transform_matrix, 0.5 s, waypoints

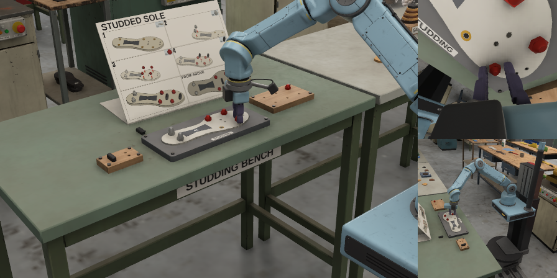R 649 96 918, 0 -1 -100, 91 -42 1, 26. Base. Camera -480 1065 1608, 71 -54 -45, -62 -79 -3
matrix: 0.420 0.908 0.004 0.649 0.908 -0.420 -0.005 0.096 -0.003 0.006 -1.000 0.918; gripper: 0.026
base: 0.000 0.000 0.000

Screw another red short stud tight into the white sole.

matrix: -0.367 0.930 0.007 0.652 0.930 0.367 -0.004 0.088 -0.006 0.006 -1.000 0.918
